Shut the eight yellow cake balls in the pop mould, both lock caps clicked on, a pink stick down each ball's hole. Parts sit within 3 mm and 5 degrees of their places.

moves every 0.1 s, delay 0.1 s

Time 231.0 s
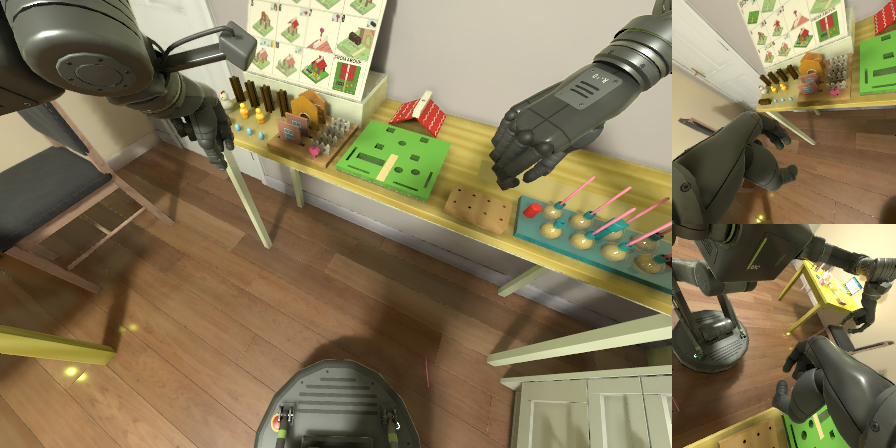C555 R561557308500600500407500464005t518532607i518561608m506544574r490540566l478539560e622546268 L452560328500600500519500402032t515477624i524430625m507430625r490460566l479461559e383522275

R489509495498501500500
R479519491496503500500
R470527488495504501500
R463535484493506501500
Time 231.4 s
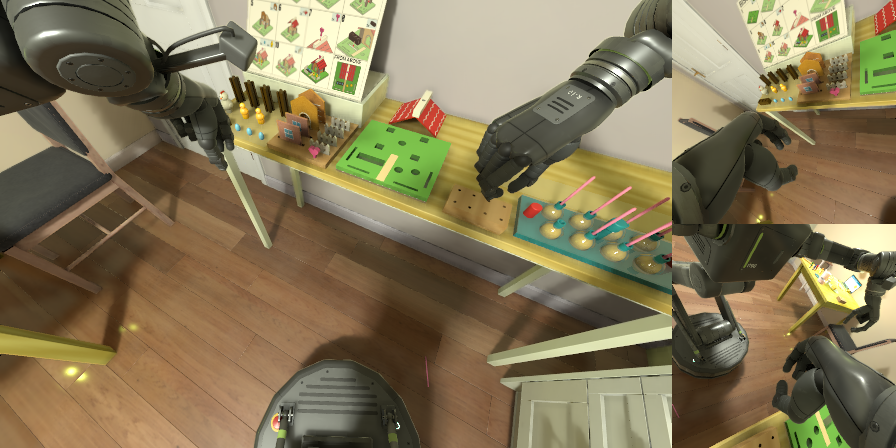C555 R554564306500600496405498467005t518532607i518561608m506544574r490540566l478539560e622549268 L452560328500600500519500402032t515477624i524430625m507430625r490460566l479461559e383522275

R460539482492507502500
R459541480491508503500
R460541478490509504500e497518500
R460541477489510505500
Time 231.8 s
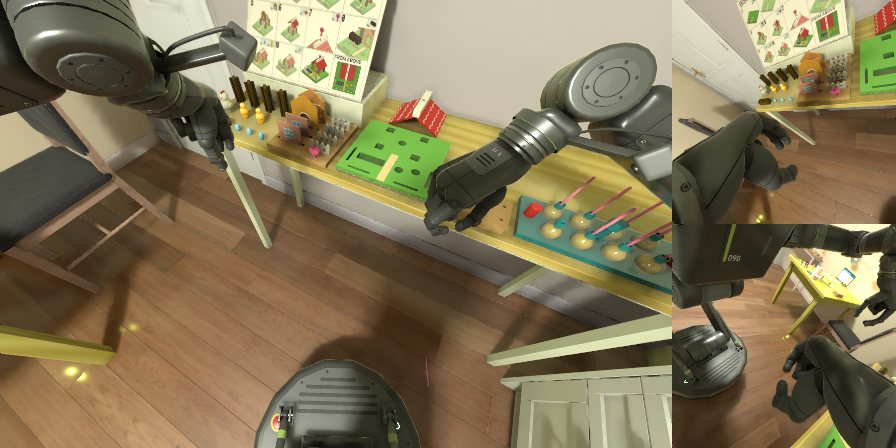C555 R538579298496599484403492478005t518532607i518561608m506544574r490540566l478539560e620556269 L452560328500600500519500402032t515477624i524430625m507430625r490460566l479461559e383522275

R461540477488512506500
R462539478487514506500
R465537481487515506500 L500499499
R468535484487516506500
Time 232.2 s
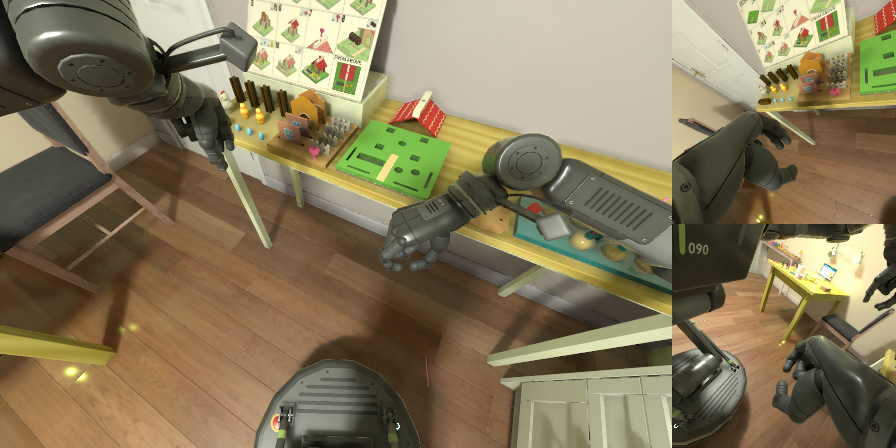C555 R523595289485594469402483496005t518532607i518561608m506544574r490540566l478539560e619565268 L452560328500600500519500402032t515477624i524430625m507430625r490460566l479461559e383522275

R471533487487516506500
R474532490487516505500e497519494
R477532493488516505500e497518494
R480533497488517504500e497518493
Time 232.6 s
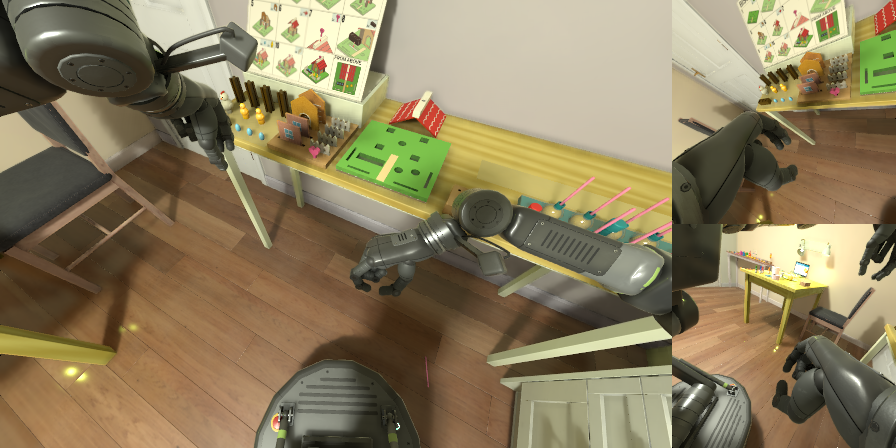C555 R512607285471586458405478520005t518532607i518561608m506544574r490540566l478539560e618573266 L452560328500600500519500402032t515477624i524430625m507430625r490460566l479461559e383522275

R482534499489518504500e497520491 L500499499
R485536502489518503500e496519491
R488538504490518503500e496519490
R491540507490519502500e496519490
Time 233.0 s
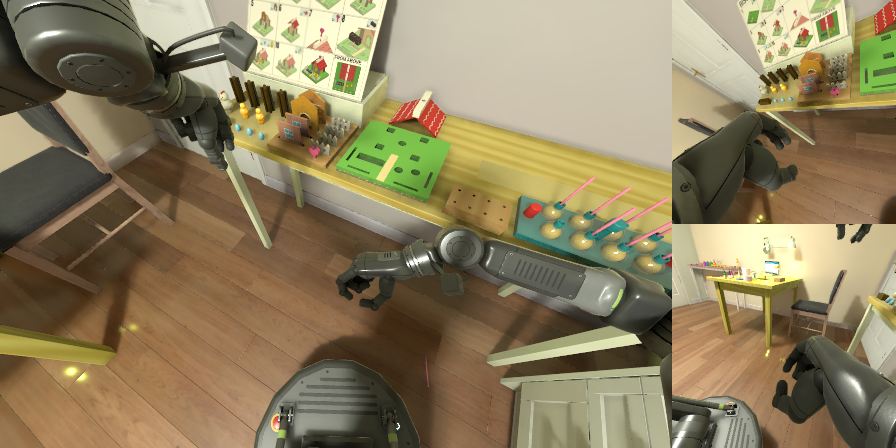C555 R506621286457578454413479545005t518532607i518561608m506544574r490540566l478539560e616581263 L452560328500600500519500402032t515477624i524430625m507430625r490460566l479461559e383522275

R494543508491520501500e496519489
R497547509492520501500e495519489
R501550511493520500500
R505553512494520499500
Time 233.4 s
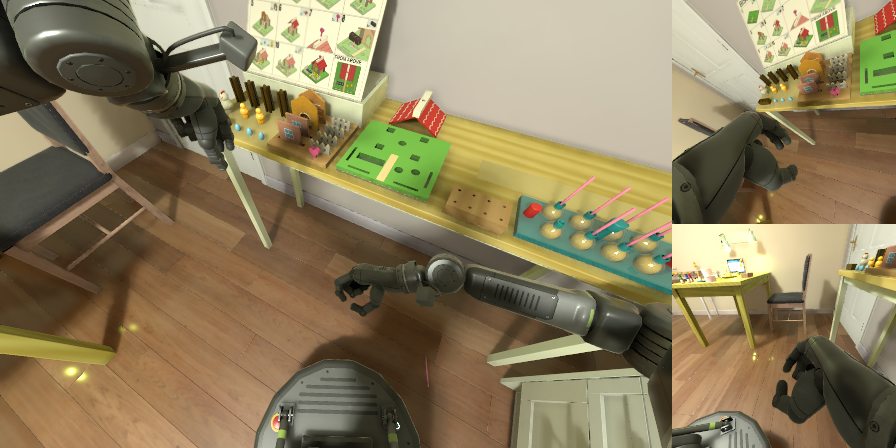C555 R504638290444572458428484568005t518532607i518561608m506544574r490540566l478539560e614588259 L452560328500600500519500402032t515477624i524430625m507430625r490460566l479461559e383522275

R509554513495521498500
R513556513497521498500
R517556514498521497500e493517488
R521555515500521497500e492516488
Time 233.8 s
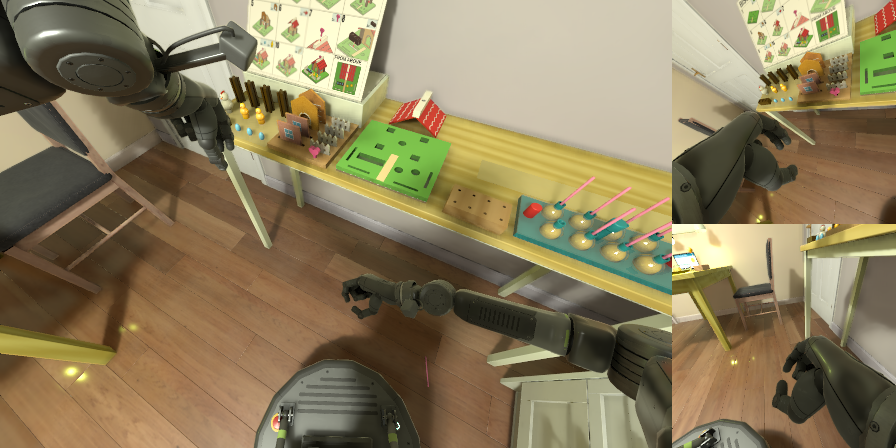C555 R507660295436571470449490586005t518532607i518561608m506544574r490540566l478539560e611595253 L452560328500600500519500402032t515477624i524430625m507430625r490460566l479461559e383522276

R525554515501521496500e492514492
R528551515502521495500e492512494
R531548516503520495500e491515489
R532543516503520495500e490517485
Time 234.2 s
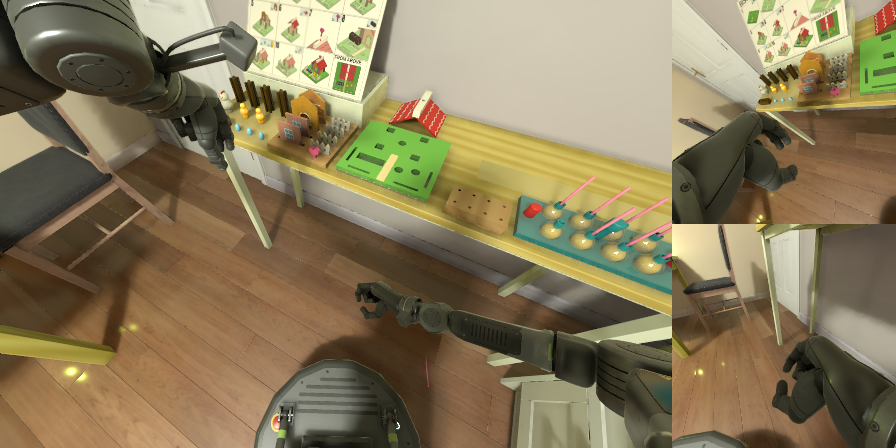C555 R517679302434575489474491596005t518532607i518561608m506544574r490540566l478539560e608601250 L452560328500600500519500402032t515477624i524430625m507430625r490460566l479461559e383522275

R533540515504520495500
R534535515504521494500
R536531514505521494500
R536526512504520494500
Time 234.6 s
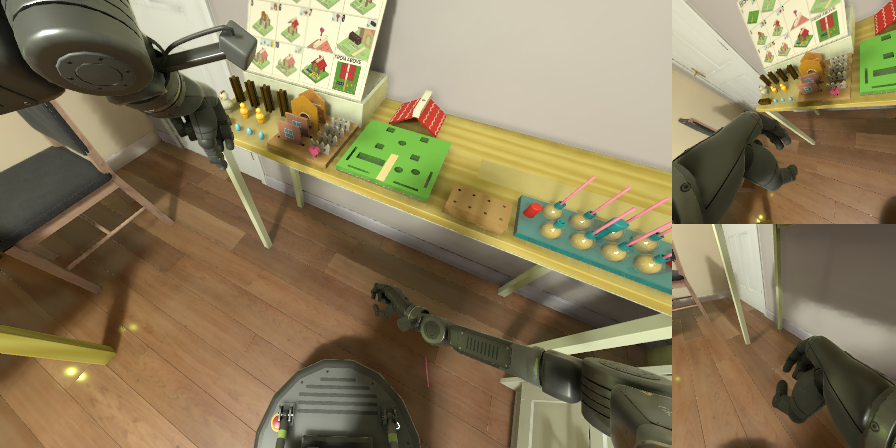C555 R530694309440579510499487599005t518532607i518561608m506544574r490540566l478539560e604607244 L452559328500600500519500402032t515477624i524430625m507430625r490460566l479461559e383522276

R536523511504520494500
R535521509503521494500
R535518507503521494500
R536517504502521494500e491508493
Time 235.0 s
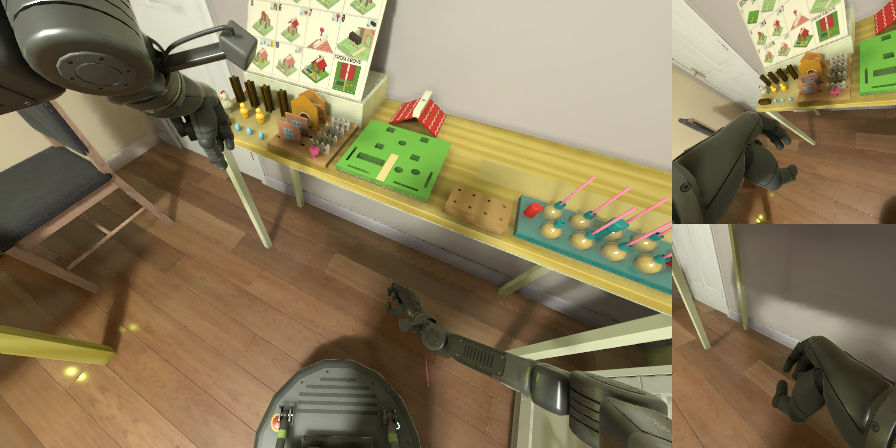C555 R544702313451582528525482595005t518532607i518561608m506544574r490540566l478539560e600611240 L452560328500600500519500402032t515477624i524430625m507430625r490460566l479461559e383522276

R536515502502520495500
R536514499500521495500
R535513496499521495500
R534513492498521495500
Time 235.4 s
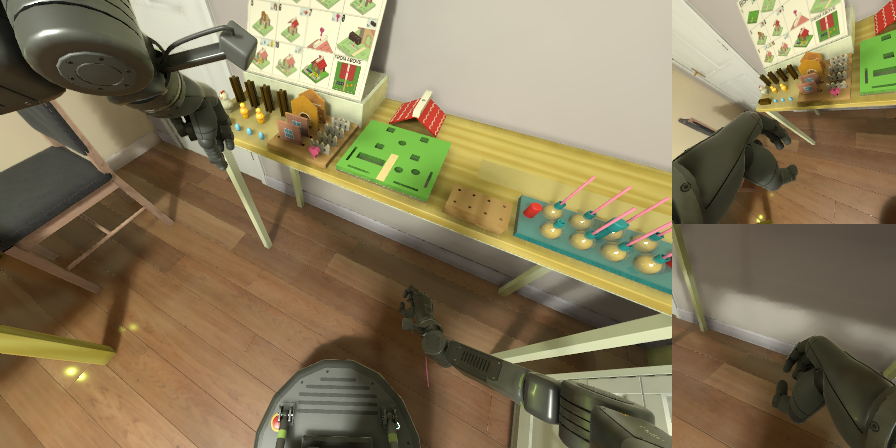C555 R559708314466585540548479585005t518532607i518561608m506544574r490540566l478539560e597614237 L452560328500600500519500402032t515477624i524430625m507430625r490460566l479461559e383522276

R535513489498520495500
R533512486497520496500
R532511484495520496500
R530512480494520497500
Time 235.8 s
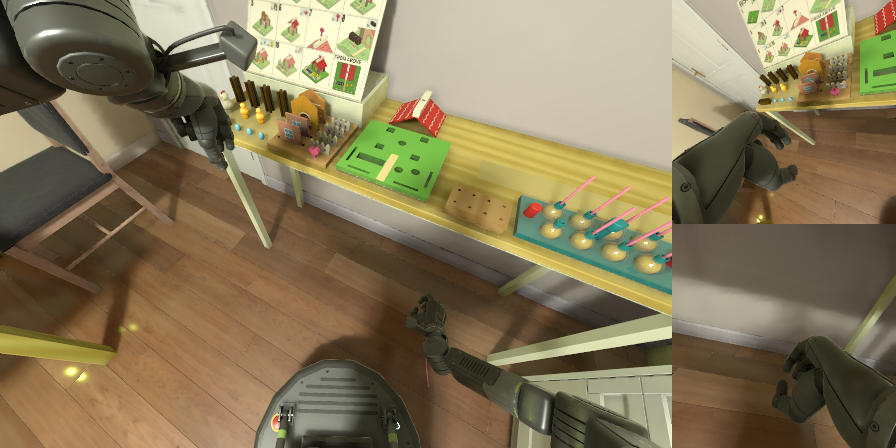C555 R572713309482588544568479570005t518532607i518561608m506544574r490540566l478539560e595616233 L452560328500600500519500402032t515477624i524430625m507430625r490460566l479461559e383522276

R529512477494520497500e494504494
R527513474494520497500e493504492
R525511473493520498500e493505490
R522512469491520499500
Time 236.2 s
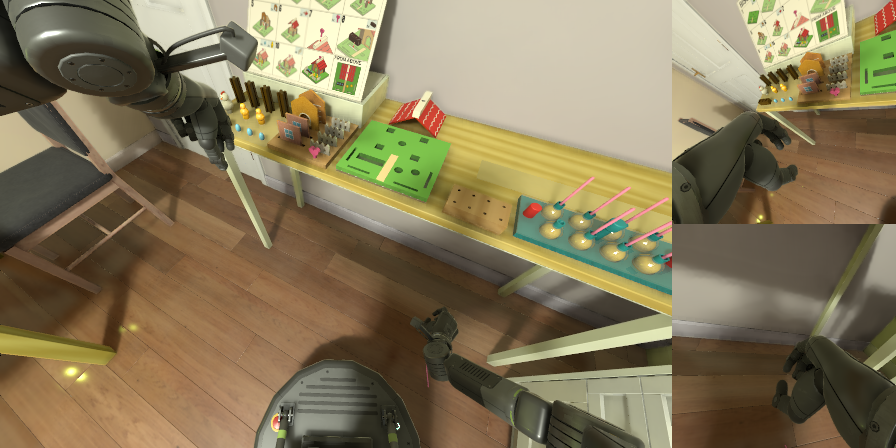C555 R583719300496592539584482552005t518532607i518561608m506544574r490540566l478539560e592618229 L452560328500600500519500402032t515477624i524430625m507430625r490460566l479461559e383522276

R521511467491519500500
R518512464491519500500
R517512462491519500500e491505483
R513511461490519502500e488506478
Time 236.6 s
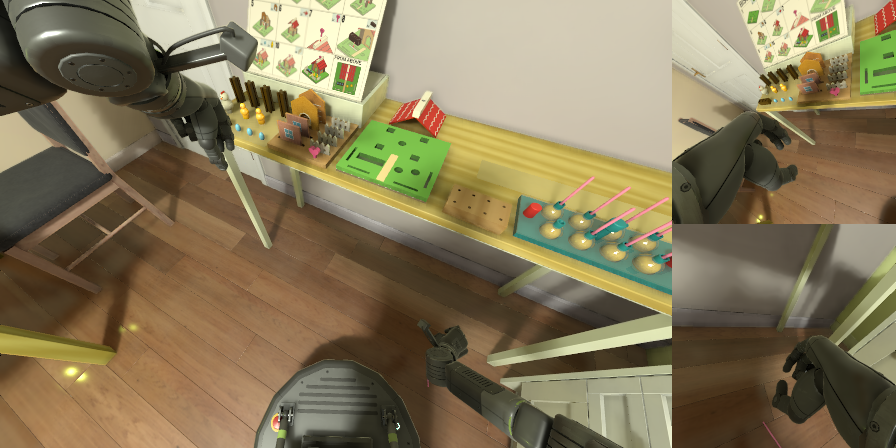C555 R591724286504596528594487531005t518532607i518561608m506544574r490540566l478539560e590619224 L452560328500600500519500402032t515477624i524430625m507430625r490460566l479461559e383522276

R511510460489518503500e486506475
R508509460489518504500e485505475
R505510458489518504500e483506476
R504510458490517505500e482505477
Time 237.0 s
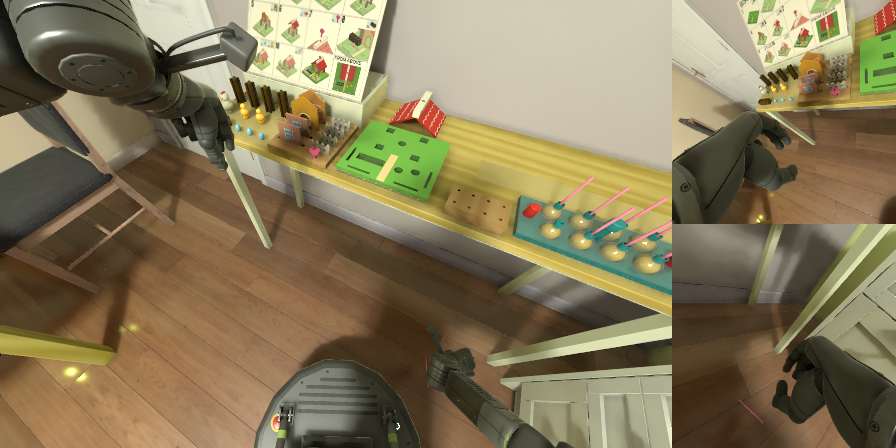C555 R595728270504599512599495509005t518532607i518561608m506544574r490540566l478539560e585622215 L452560328500600500519500402032t515477624i524430625m507430625r490460566l479461559e383522276

R504509459490516504500e481504480
R503507467492513503500e482503485
R502505477494509502500e485503490
R501502489497505501500e491502494
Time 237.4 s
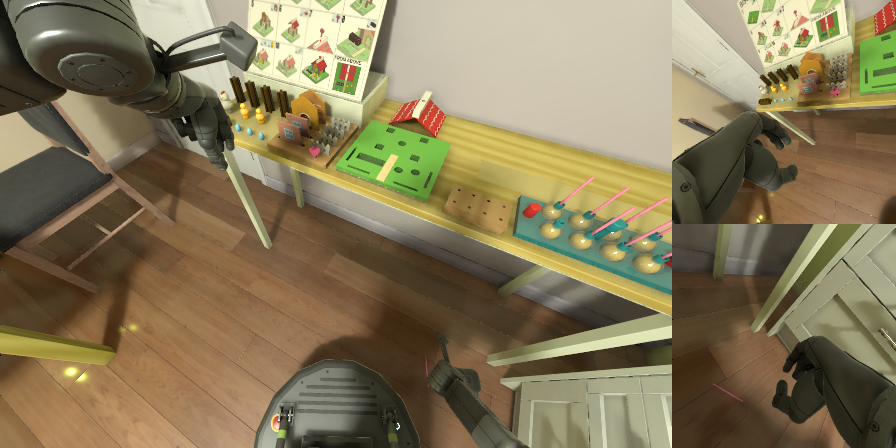C555 R596731257500600501600500491005t518532607i518561608m506544574r490540566l478539560e578623209 L452560329500600500519500402032t515477624i524430625m507430625r490460566l479461559e383522276

hold
R500499500
hold
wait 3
R501500501
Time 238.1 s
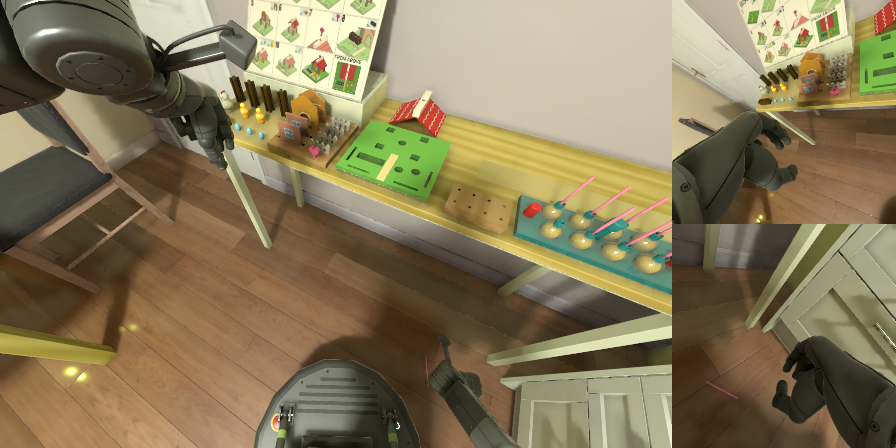C555 R596731256500600500599500489005t518532607i518561608m506544574r490540566l478539560e577623208 L452559328500600500519500402032t515477624i524430625m507430625r490460566l479461559e383522276

hold
hold
R500500501
hold
hold
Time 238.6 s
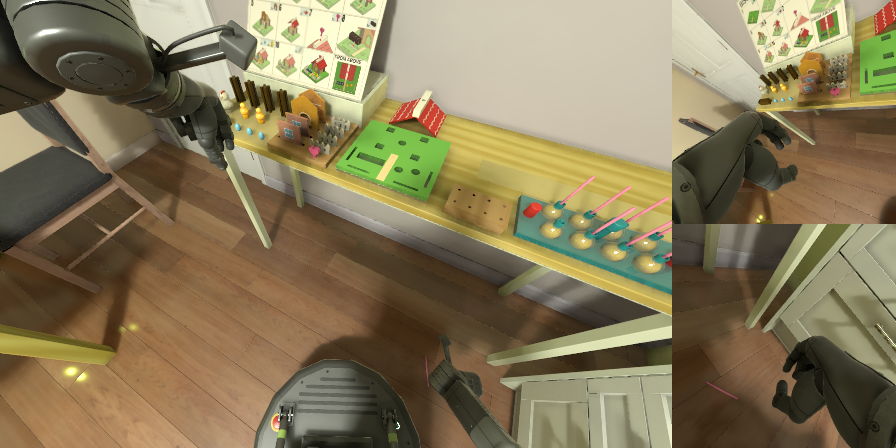C555 R596731256500600500599500489005t518532607i518561608m506544574r490540566l478539560e577623208 L452559328500600500519500402032t515477624i524430625m507430625r490460566l479461559e383522276

R500501499 L500501500e500505502
R500506498e493507496 L500507500e500518507
R500513497e489515494 L500515501499500500500e500532513
R499520497499500500500e487522494 L500523502e500543516
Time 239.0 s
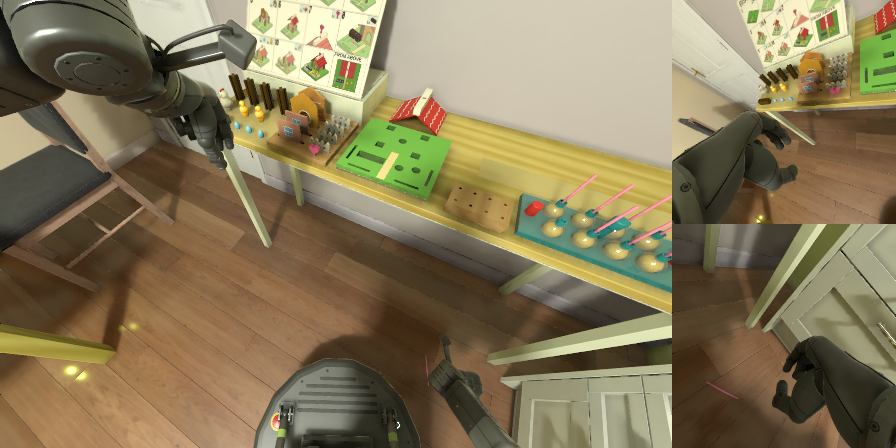C556 R596731254500600500599500489005t518532607i518561608m506544574r490540566l478539560e575623206 L452560327500600500519500402032t515477624i524430625m507430625r490460566l479461559e383526277

R500526497499500500500e488527497 L500528502e501548518
R500530498e488529500 L500532501e501550518
R500530498e490528500 L501530500499500500500e501547517
R500526499500500500500e493527499 L500526500e501541516
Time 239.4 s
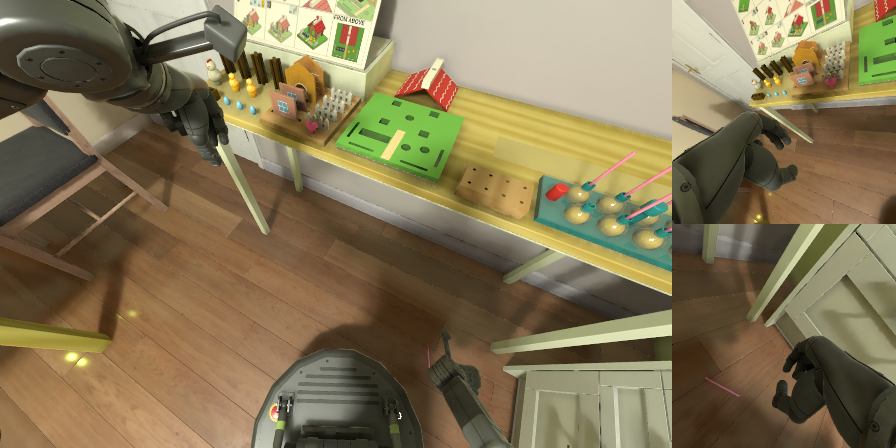C559 R596730245500600499599500489005t518532607i518561608m506544574r490540566l478539560e570621198 L451559321500600499519499402032t515477624i524430625m507430625r490460566l479461559e383532276

R500524499e495526497 L501524500e502539516
R500523499e496526497 L500524500e502538516
R500521499e497525496 L501522500e503536516
R500521500500500500500e496525497 L500521499e503536516
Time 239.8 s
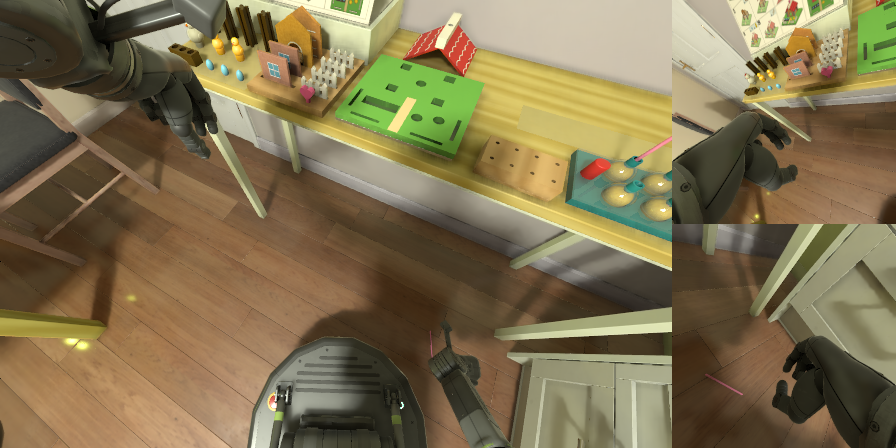C563 R596726237500600498599500489005t518532607i518561608m506544574r490540566l478539560e569618190 L451555313500600498519498402032t515477624i524430625m507430625r490460566l479461559e383533274

R500522500e496525497 L500521499e503535517
R500523500e495526498 L500522499e503534516
R500522500e496526497 L501521499e502529515
R500521501e496526497 L501521498e500524513
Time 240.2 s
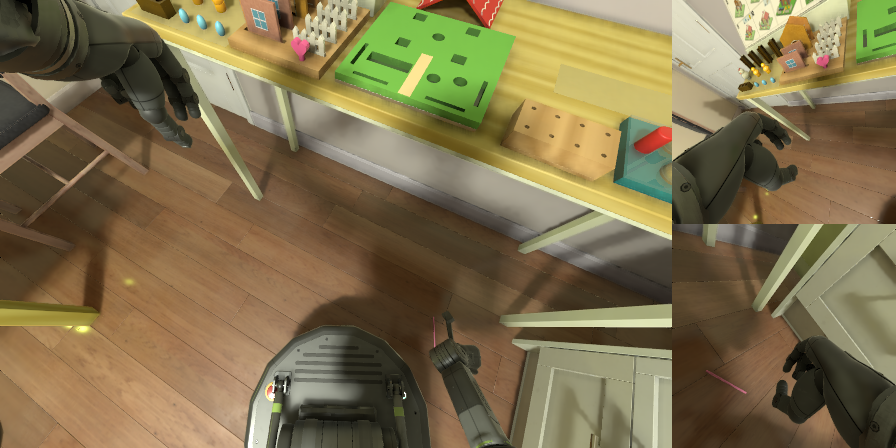C569 R595719228500600498599500489005t518532607i518561608m506544574r490540566l478539560e567611179 L451549303500600498519498402032t515477624i524430625m507430625r490460566l479461559e384529270

R501521502e496525497 L500519498e498518510
R500520502501500500500e495525497 L500517497501500500500e498516508
R500516504e495523494 L500512497e499514509
R500508504502500500500e495517494 L500505496e500509507
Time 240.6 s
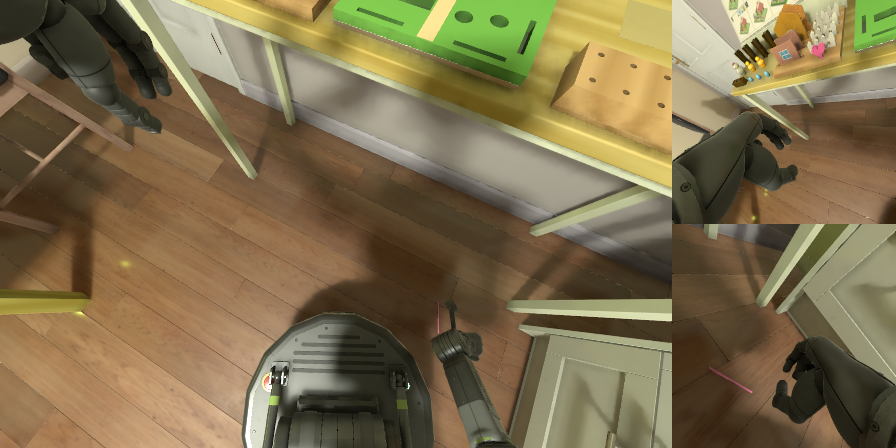C573 R595712221500600499599500489005t518532607i518561608m506544574r490540566l478539560e565606170 L451541295500600499519499402032t515477624i524430625m507430625r490460566l479461559e383522266

R500502504e496509497 L500499497501500500500e500502503
hold
hold
R500501499
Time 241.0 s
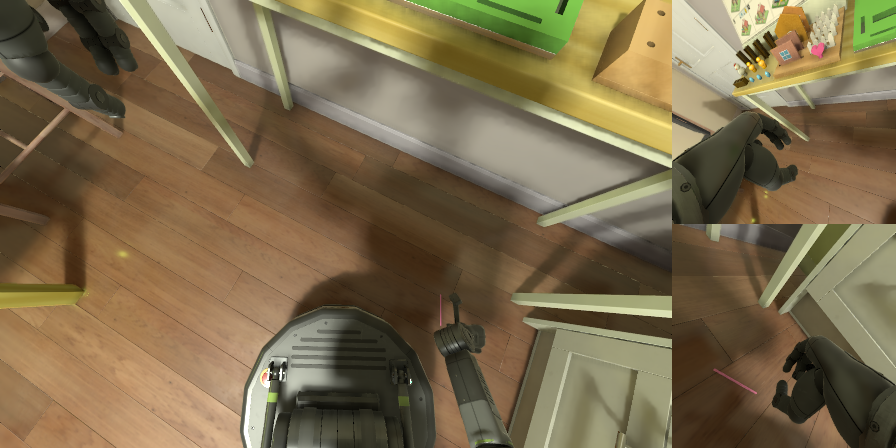C574 R595708220500600500599500489005t518532607i518561608m506544574r490540566l478539560e564604167 L451536292500600501519500402032t515477624i524430625m507430625r490460566l479461559e383518265

L500501500
hold
B502493500
B504481500
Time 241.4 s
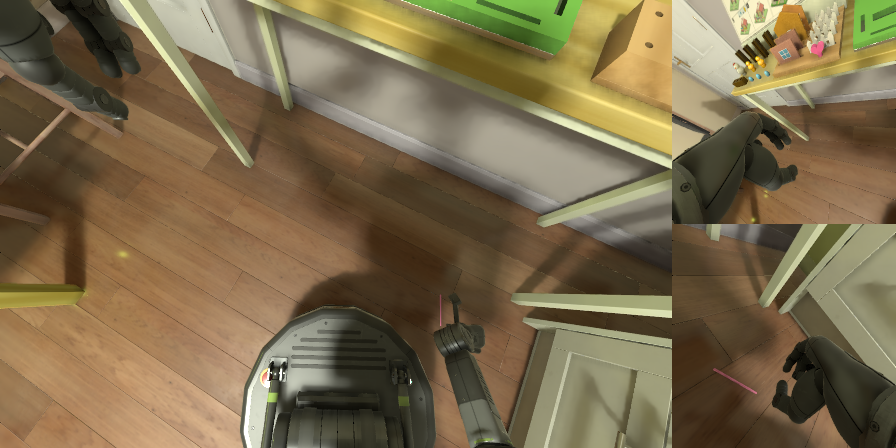C574 R596708220500600500599500489005t518532607i518561608m506544574r490540566l478539560e565604167 L451536292501600500519500402032t515477624i524430625m507430625r490460566l479461559e384518265

B507469501
B507468501
B505479500
hold
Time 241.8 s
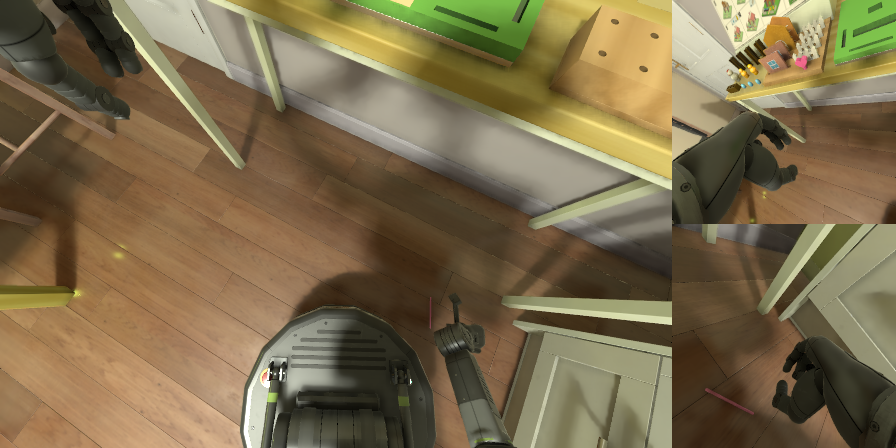C575 R594708220499600500599501490005t518532607i518561608m506544574r490540566l478539560e562604167 L451536292500600500519500402032t515477624i524430625m507430625r490460566l479461559e381518264

hold
hold
hold
hold
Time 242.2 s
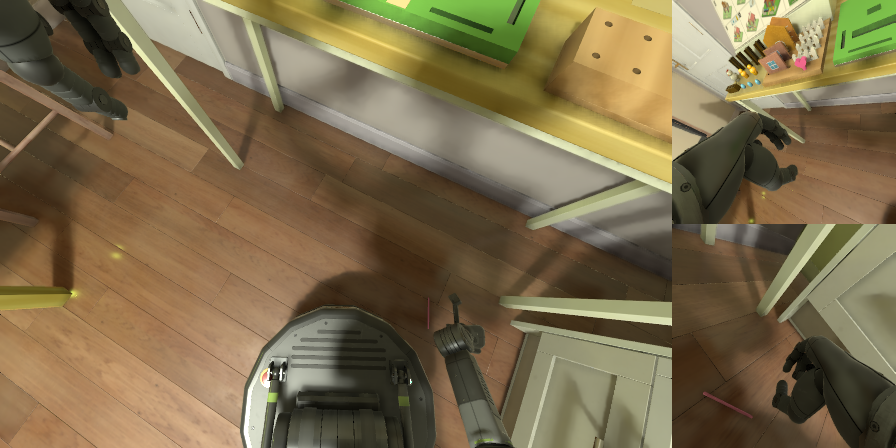C574 R595708220500600500599500489005t518532607i518561608m506544574r490540566l478539560e564604167 L451536292500600500519500402032t515477624i524430625m507430625r490460566l479461559e383518265

hold
hold
R500500500
R497504499500500501500
R493511497500500502500
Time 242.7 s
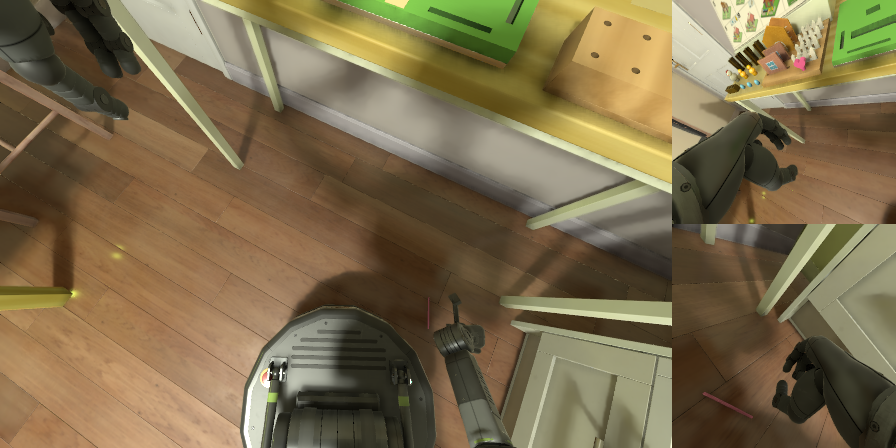C575 R595708220500600500599500490005t518532607i518561608m506544574r490540566l478539560e564604167 L451536292500600500519500402032t515477624i524430625m507430625r490460566l479461559e383518265

R486522494501500505500
R481532491501500507500
R478539490501500509500
R479542491501500509500
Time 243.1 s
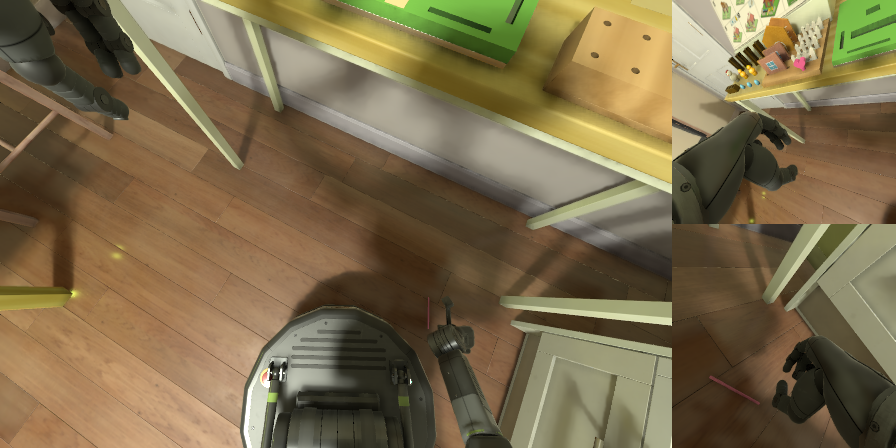C575 R588720217491600501599509490005t518532607i518561608m506544574r490540566l478539560e562607172 L451536292500600500519500402032t515477624i524430625m507430625r490460566l479461559e383518265

R484539494
R490535496
R495527498
R498520498
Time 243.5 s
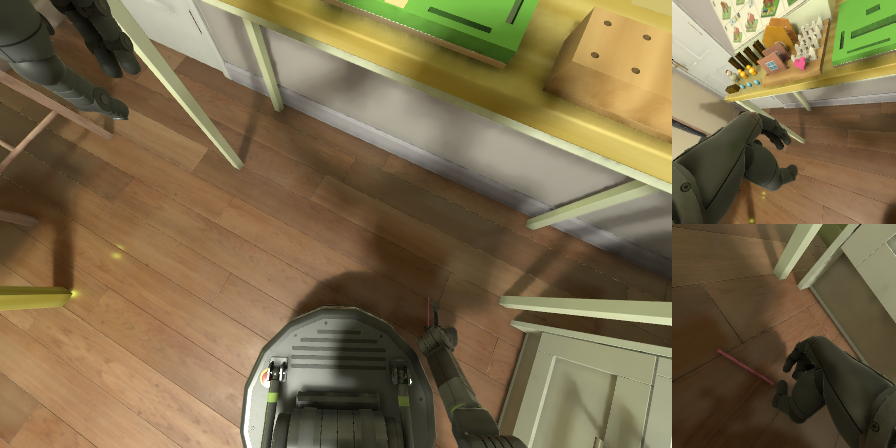C575 R583734216487599502599513490005t518532607i518561608m506544574r490540566l478539560e560612184 L451536292500600500519500402032t515477624i524430625m507430625r490460566l479461559e383518264

R500510499
hold
hold
hold
hold
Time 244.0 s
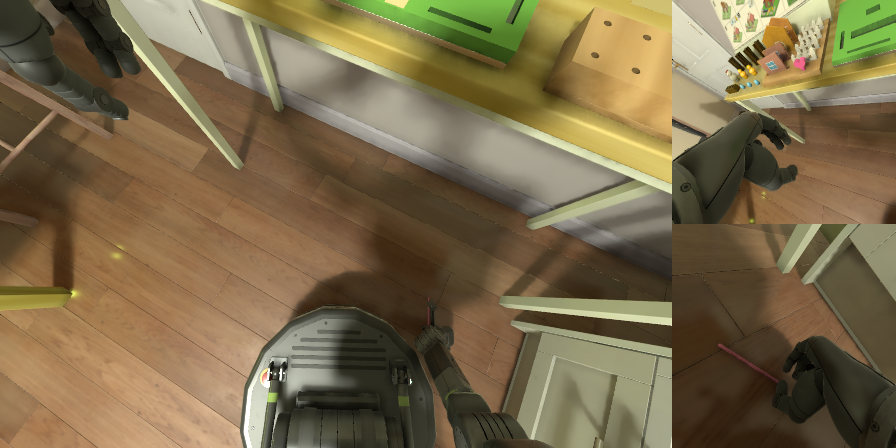C575 R583736215487599501599513490005t518532607i518561608m506544574r490540566l478539560e560613188 L451536292500600500519500402032t515477624i524430625m507430625r490460566l479461559e383518264

R500506500
R500511500
R499513501500500499500
R499511500
R498510500
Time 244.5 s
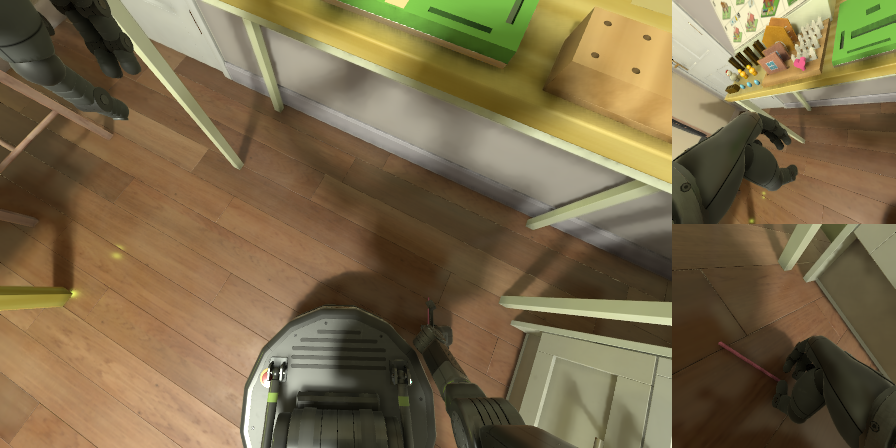C575 R583740215487599501599513490005t518532607i518561608m506544574r490540566l478539560e559615197 L451536292500600500519500402032t515477624i524430625m507430625r490460566l479461559e383518264

R500508500
hold
R501501500
hold
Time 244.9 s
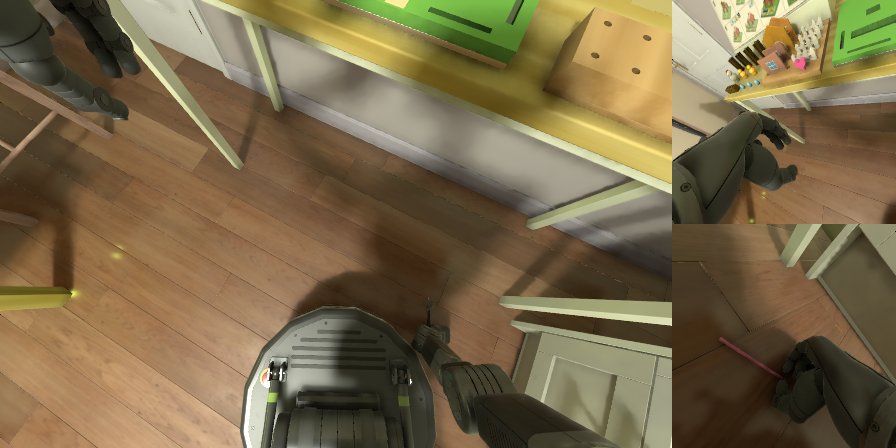C575 R584743215488599501599512490005t518532607i519560607m506544574r490540566l478539560e559616206 L451536292500600500519500402032t515477624i524430625m507430625r490460566l479461559e383518264

Ri499503502
hold
Rt500505500i500497502
hold
hold
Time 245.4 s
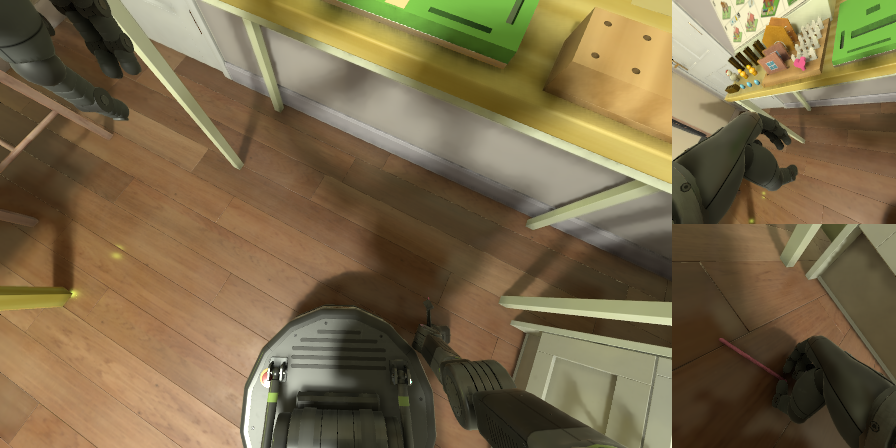C575 R584743215488599501599512490000t518535607i519558607m506544574r490540566l478539560e560616207 L451536292500600500519500402032t515477624i524430625m507430625r490460566l479461559e383518264

Rt500503500i500496501
Ri500496501
Ri500496501
Rt500503499i501496500
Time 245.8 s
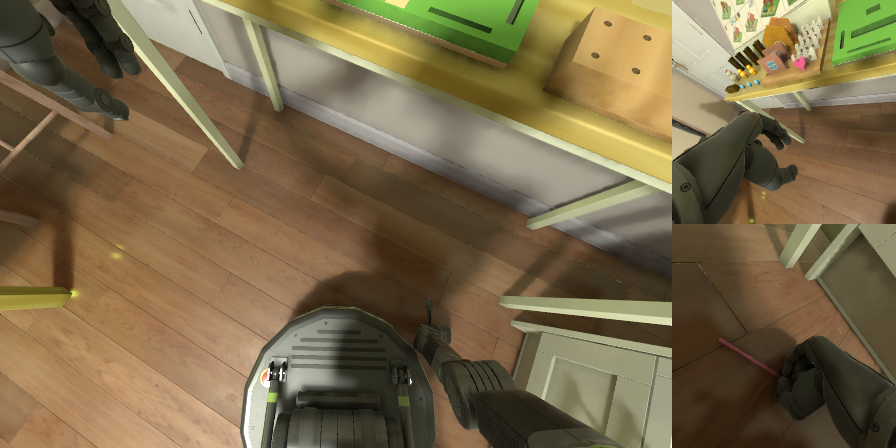C575 R584743215488599501599512490000t518538607i519555607m506544574r490540566l478539560e560616207 L451536292500600500519500402032t515477624i524430625m507430625r490460566l479461559e383518264

Rt500504499
R496499500t500500499i500499500
R496496501t500503498i500498499m500500498r500500498l501500498
R497491500t500503497i500497498m500500497r500500497l501500497
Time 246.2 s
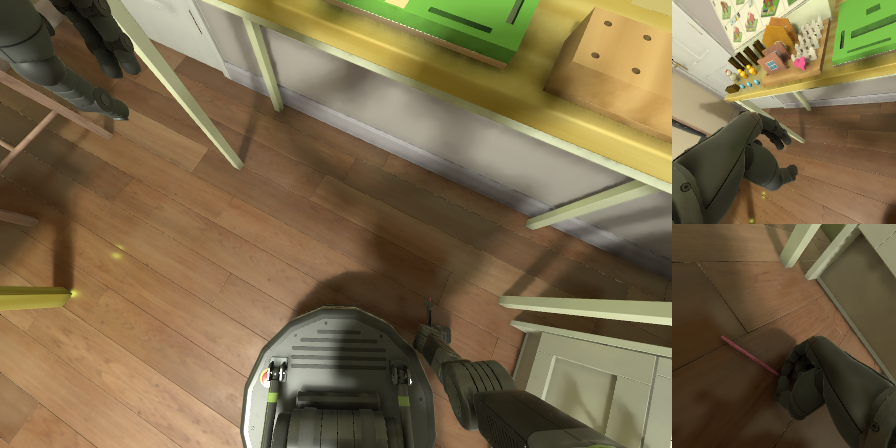C575 R583742215488599501599512490000t518538607i519554608m506544574r490540566l479539560e559616203 L451536292500600500519500402032t515477624i524430625m507430625r490460566l479461559e383518264

R500488500t500504498m500500497
R500487499m500500497r500500497l501500497
R500486500m500500497r500500497e503495473
R500487499i501497499m500500497l500500498
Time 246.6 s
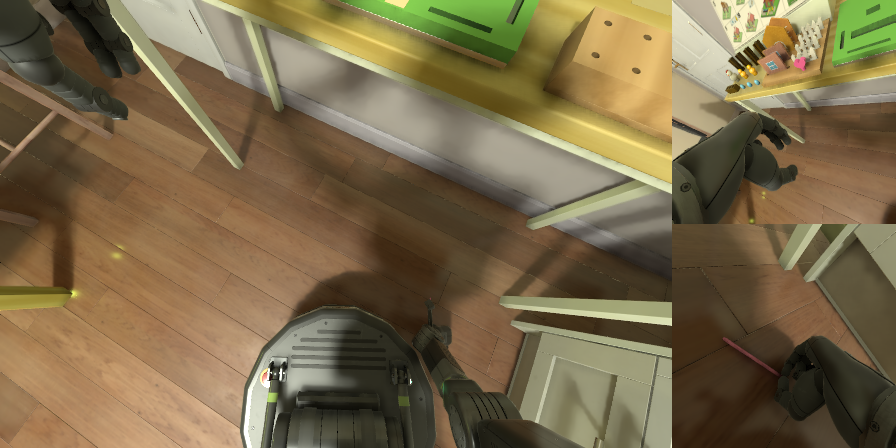C575 R583739215488599501599512490000t518539606i519554607m506544570r490540562l479539556e559614191 L451536292500600500519500402032t515477624i524430625m507430625r490460566l479461559e383518264

Rm500500497r500500497l500500498
hold
Ri500496498m500500497r500501498l500501498
R501499501
